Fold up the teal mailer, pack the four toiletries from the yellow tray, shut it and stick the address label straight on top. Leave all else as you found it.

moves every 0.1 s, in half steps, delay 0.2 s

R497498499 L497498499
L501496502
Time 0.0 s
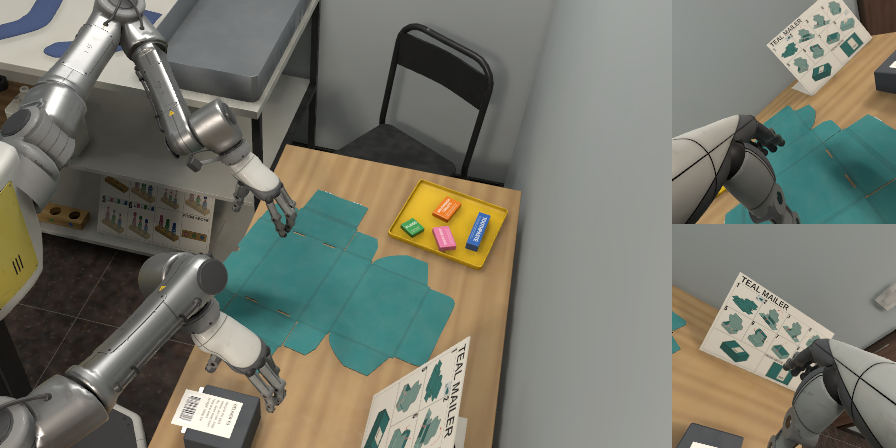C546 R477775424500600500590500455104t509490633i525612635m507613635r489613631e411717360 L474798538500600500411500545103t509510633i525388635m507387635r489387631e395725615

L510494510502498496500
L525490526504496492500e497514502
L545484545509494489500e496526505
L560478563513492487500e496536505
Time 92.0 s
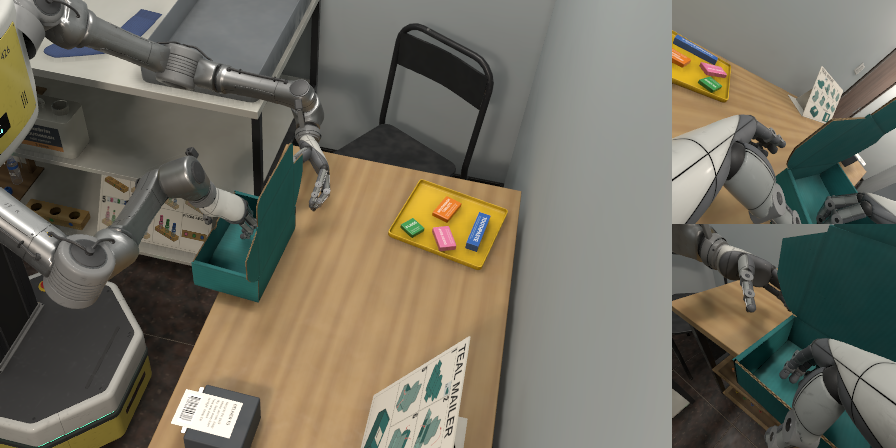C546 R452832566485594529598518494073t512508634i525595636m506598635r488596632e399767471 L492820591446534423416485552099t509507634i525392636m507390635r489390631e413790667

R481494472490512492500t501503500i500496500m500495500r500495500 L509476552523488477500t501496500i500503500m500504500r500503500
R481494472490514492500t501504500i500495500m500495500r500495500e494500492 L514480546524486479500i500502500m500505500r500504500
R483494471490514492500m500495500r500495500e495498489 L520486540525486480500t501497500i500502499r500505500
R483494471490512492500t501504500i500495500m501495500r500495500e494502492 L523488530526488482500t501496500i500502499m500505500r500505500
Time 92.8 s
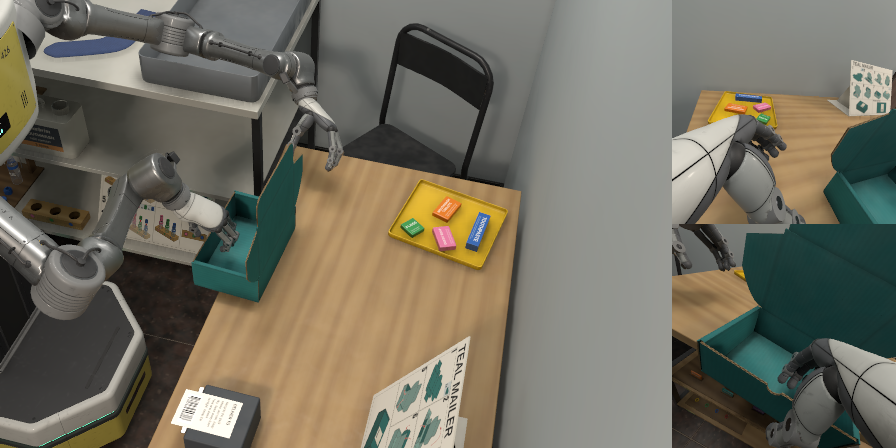C546 R445830554501599517596503474051t513517634i525583636m507584635r488583631e395769467 L502816609475573436405495532083t511498634i525398635m507400635r489401631e409780685

R490500490496504498500t501504500i500495500m500495500r500496500 L526492521529488485500t501496500i500505500m500505500r500504500
R494500495497502499500t501504500i500495500m500495500r500496500 L528492520529488485500t501496500i500505500m500505500r500504500
R496502498t501505500i500495500m500495500r500496500 L528494520527488486500t501496500i500505500m500505500r500505500
Ri500495500m500495500r500495500 L528494520526488485500t501496500i500505500m500505500r500505500
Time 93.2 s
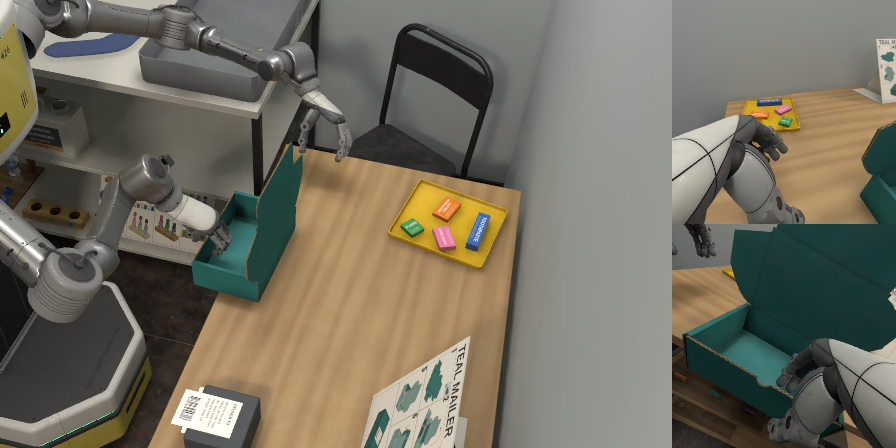C546 R444830551504599514596500470040t514521634i525577636m507578635r488578631e394769466 L509815615488587452403499522072t511493634i525404635m506406635r489406631e411776686

R499502498t501504500m500496500 L527492518528488484500t501496500i500505500m500505500r500505500
Rt501504500m500497500 L527492518529488485500t501496500i500505500m500504500r500504500
R497500499 L525494519529488485500t501495500i500505500m500504500r500504500
Rt500501500i500499500 L528496520529488485500t501495500i500505500m500504500r500504500
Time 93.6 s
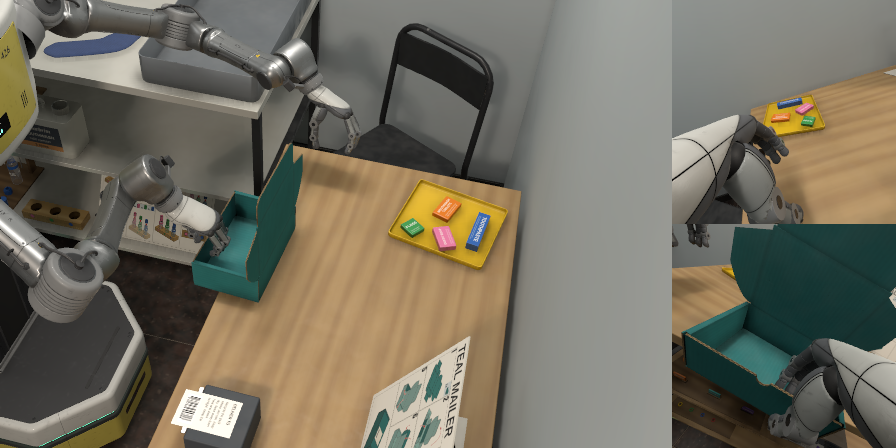C546 R444831551504599513596500470030t515526634i525572636m507573635r489573631e394770466 L516814620501595470401505514061t512489634i525411635m506412635r489412631e413775684

Rt500505499i500496499m500498500 L528496520529488485500t501496500i500505500m500505500r500505500
Rt500501500i500501500m500500501 L527494518529488485500t501496500i500505500m500505500r500505500
Ri500501500m500501500 L524496518527488486500t501496500i500504500
Rt500499501m500501500 L517496510518492490500t501496500
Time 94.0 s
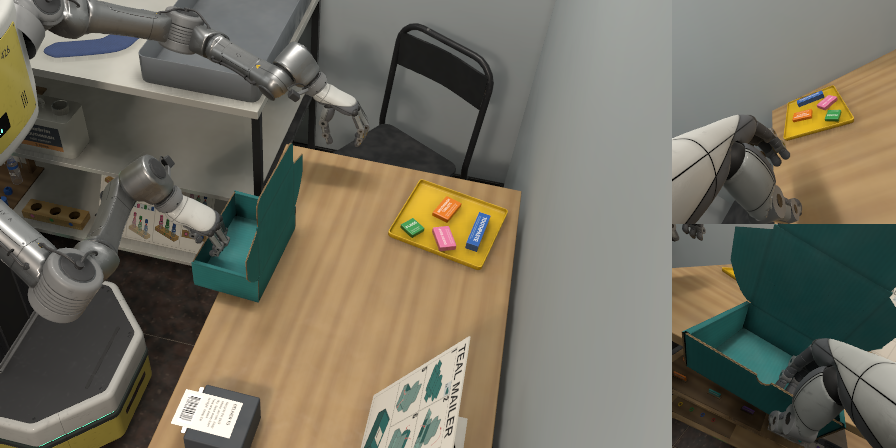C546 R444831551504599513596500470024t515530633i525570635m507571635r489573631e394770466 L522814626513599491401513507049t513483634i524417635m506418635r489418631e416776680

Lt500499500m500501500
Lt500494499i500504499m500502499
Rt500502500i500499500m500498500r500498500 Lt500499500i500501500m500500499
Rt501505500i500495500m500495500r500495500 Lt500496500i500502500m500501500
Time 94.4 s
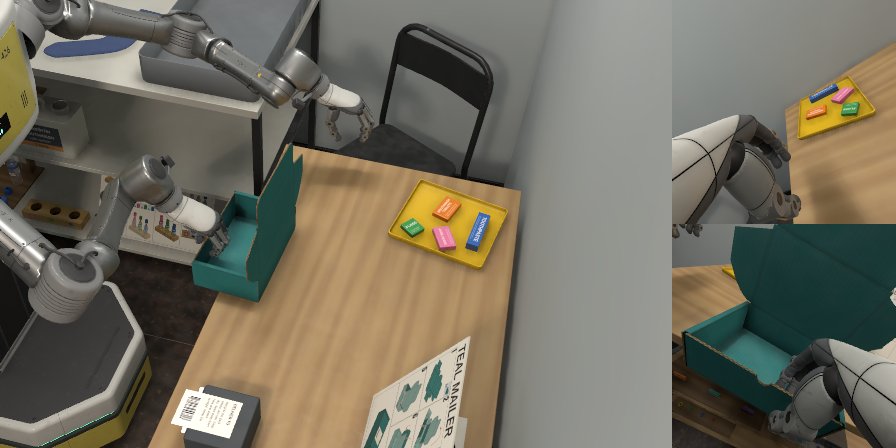C546 R444831551504599513596500470027t515529634i525572635m507572635r489573631e394770466 L525814628517599500401517504043t514480634i524420635m506420635r489419631e417776678

Rt501506500m500495500r500495500 Lt500501501i500498501m500499501
Rt501505500i500495500m500495500r500495500
Rt501505500i500495500m500495500r500495500 Lm500499500
Rt501504500i500495500m500495500r500495500
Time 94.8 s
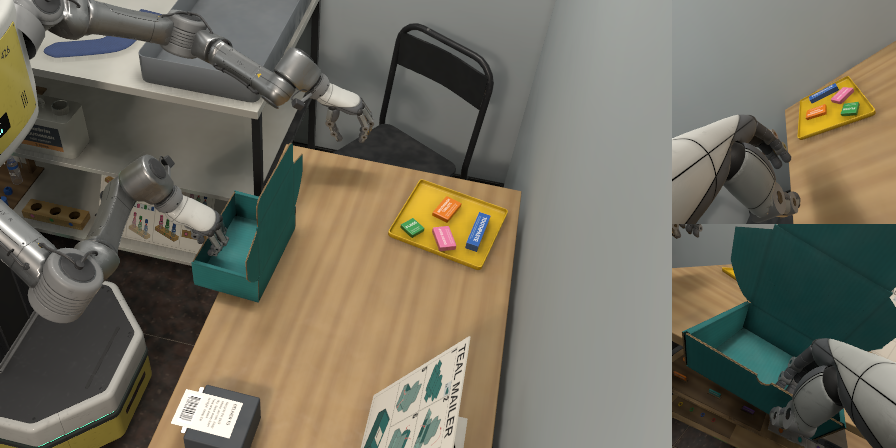C546 R444831551504599513596500470016t516535634i525567635m507567636r489567631e394770466 L525814628517599500401517505042t514478634i524420636m506420636r489419631e417776678

Rt501504500i500495500m500494500r500494500
Rt501504500i500494500m500494500r500494500
Rt501504500i500494500m500494500r500494500
Rt501504500i500494500m500494500r500495500
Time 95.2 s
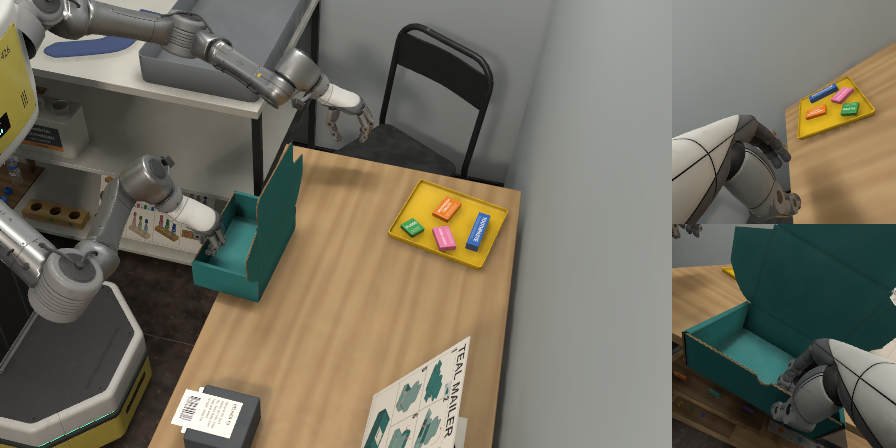C546 R444831551504599513596500470005t517540634i525561636m507560636r489560632e394770466 L525814628517599500401517505042t514479634i524420636m506420635r489419631e417776678

R499498498t500501500i500497500m500499500
R514498488t501506498i499497499m500499499r500495500
R529498475500496500500t501512496i498495497m500498498
R537500470t502517494i498494497m500496498r500497499
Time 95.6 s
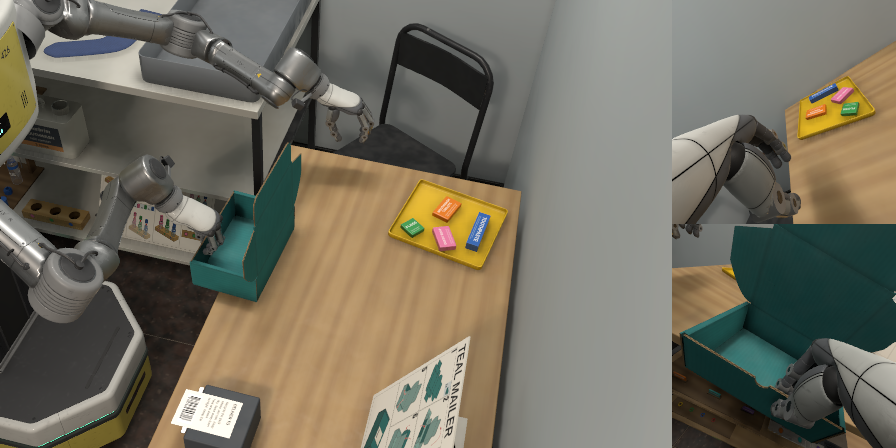C546 R445831550504599513596500471001t517540635i525556636m507557636r489556632e394769466 L525814628517599500401517505042t514479634i524420636m506420635r489419631e417776678

R539498469500496500500t502516494r500496498e499480484
R537498470502494499500t501515495i499491497m499496498e500478486
R537498470502494499500t501515495 L497496499
R536498468499496498500t501514495
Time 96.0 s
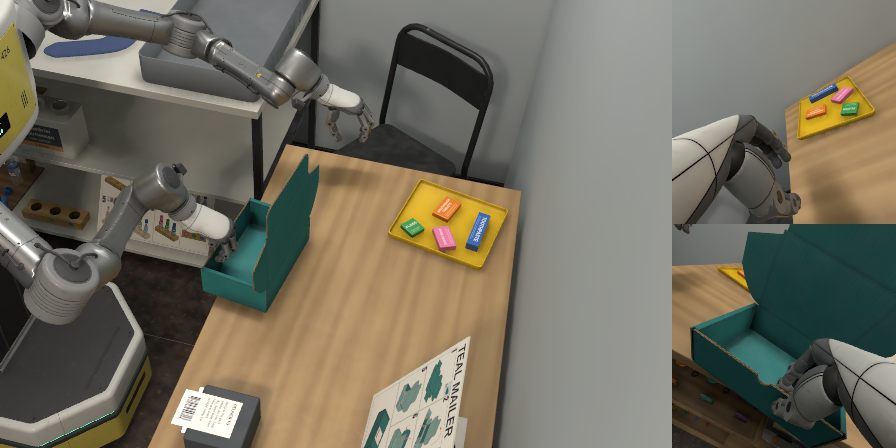C546 R454831544503599514597500474000t517542634i524557636m507556635r488554632e394765462 L525814628517599500401517505042t514479634i524420636m506420635r489419631e417776678

R534498472499496498500t501515495
R523498480t501515495i498492497
Rt501515495m500497499
Rt501515495
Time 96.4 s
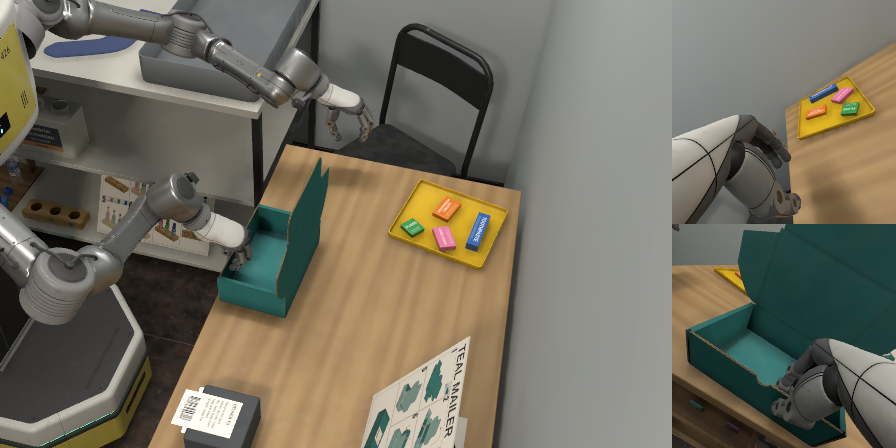C546 R461831539503599513597500477000t517541634i525556636m506556635r488554632e393763460 L525814628517599500401517505042t514479634i524420636m506420635r489419631e417776678

Rt501515495
Rt501516495
Rt501516495
Rt501515495
R496498498t501515494 L496496498
Rt501515494
Rt501515494
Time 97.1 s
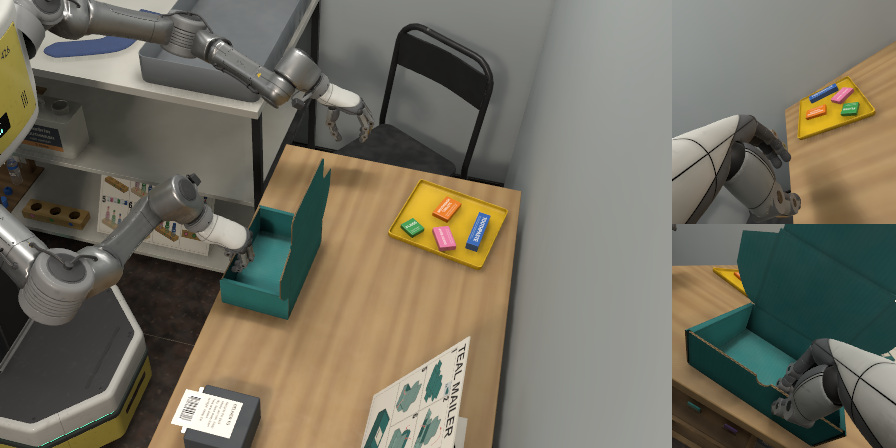C546 R461831539503599513597500477000t517542635i525556636m506556635r488554632e393763460 L525813628517599500401517505042t514479634i524420636m506420635r489419631e417776678

Rt501515495
Rt501515495
Rt500515495 B502502498
Rt500515495 B507507493
Rt500516495 B515515485
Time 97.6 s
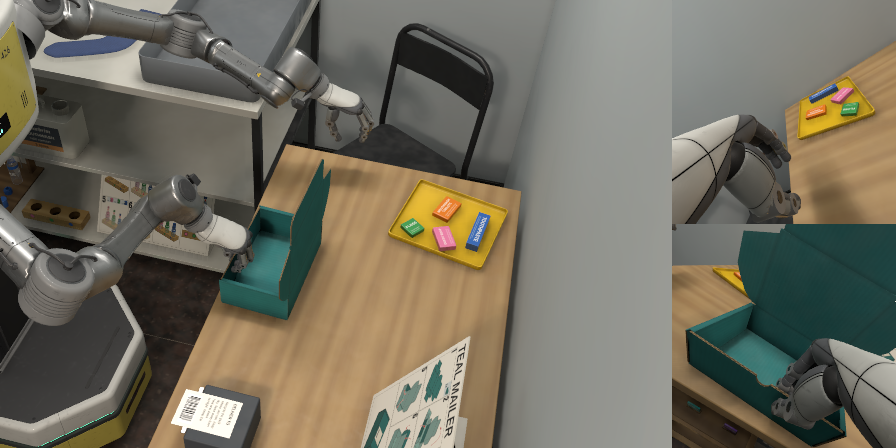C546 R461831539504599513597500477000t517541634i525556636m506556635r488554632e393763460 L525813628517599500402517505042t514479634i524420636m506420635r489419631e417776678

R503502501t500515495 B524523476
Rt500515495 B532531468
Rt500515495 B538537462
Rt500515495 B543541457
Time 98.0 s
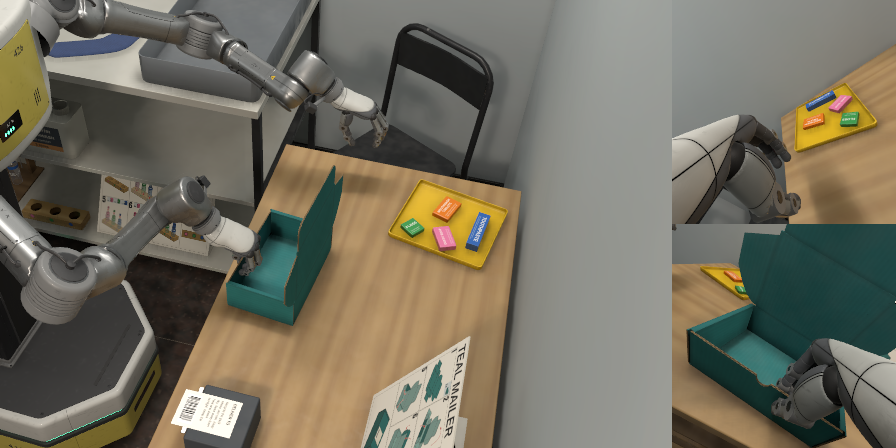C546 R469831535505599513596500471000t517542635i525556636m506556635r488554632e397763461 L539813620517599499402517511042t514479634i524420636m506420635r489419631e435776677

Rt500515495 B547543454
Rt500515495 B548545452
Rt500515495 B547545452
Rt500515495m500498499 B545542455
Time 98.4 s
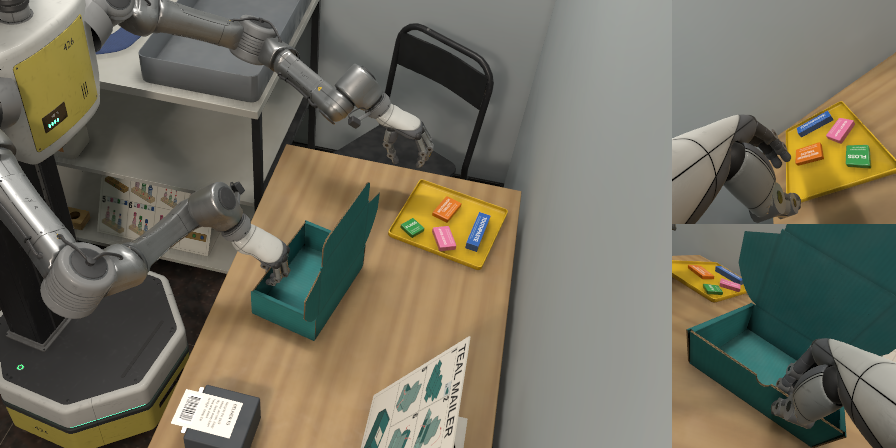C546 R486831528506599512591500458000t517541635i525556636m506556635r488554632e404763464 L567813602516599496404517524042t514479634i524420636m506420635r489419631e471776673

Rt500515495 B542539459
Rt500515495 B536534464
Rt500515495 B529528470
Rt500515494 B521521478
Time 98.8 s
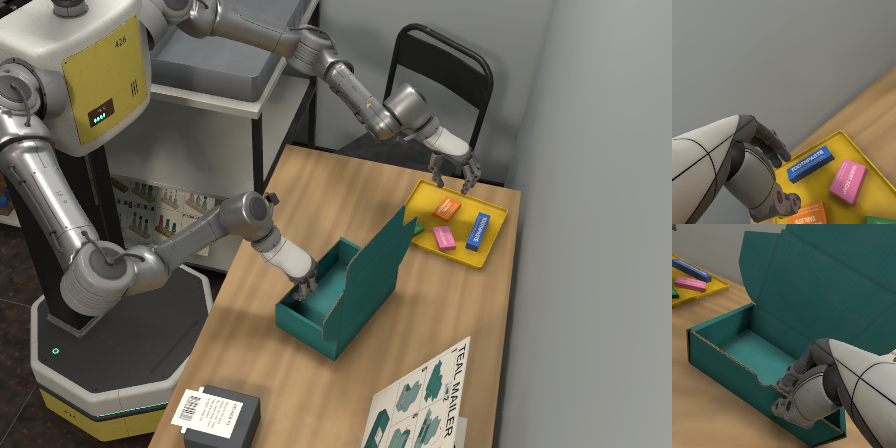C546 R500831518507599512585500447000t517541635i525556636m506556635r488554632e410763465 L590814582515599494408516536042t514479634i524420636m506420635r489419631e503776664

Rt500515494 B512512487
Rt500515495r501496498 L494494502
Rt499515495
Rt499515495
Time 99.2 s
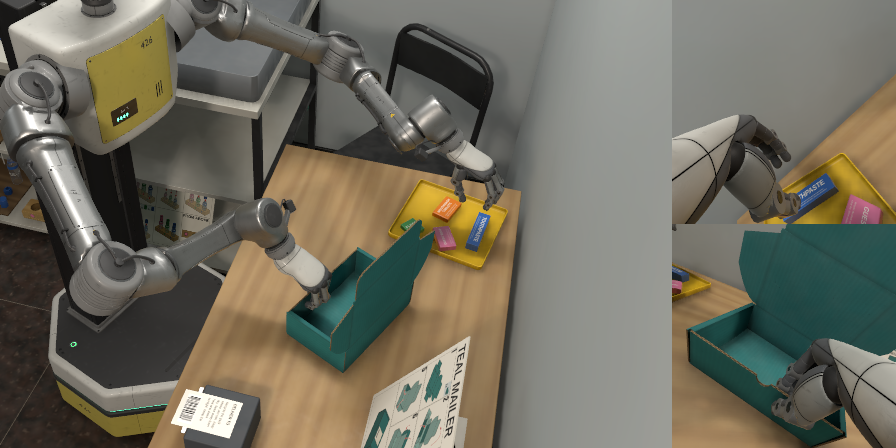C546 R505831514508599511582500443000t517542634i525556636m506556635r488554632e412763465 L597814574515599494410516540042t514479634i524420636m506420635r489419631e514776660

Rt499516494r500497498
Rt499515494
Rt499515495
Rt499515495r500498499
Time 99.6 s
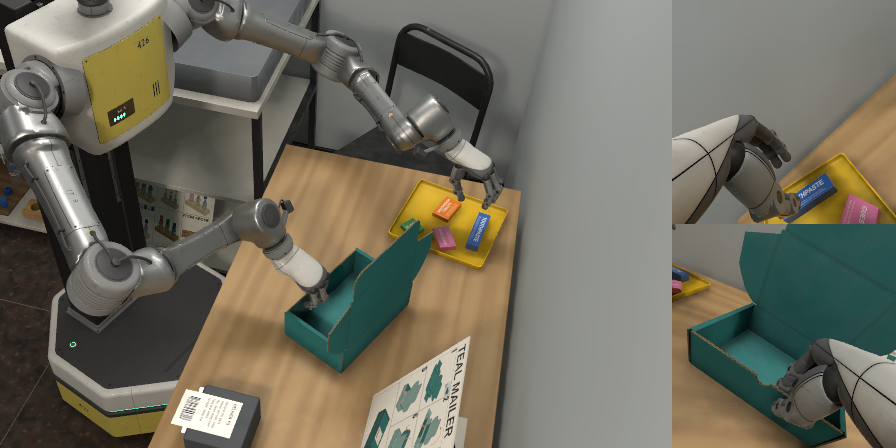C546 R504831514508599511582500443000t517542634i525556636m506556635r489554631e412763466 L596813574515599494410517540042t514479634i524420636m506420635r489419631e514776660

Rt499515495
Rt499516494
Rt499515494
Rt499510497i499495498m500499500r500499499 L498500501
Rt500502500i500499500r500499500 L502512499
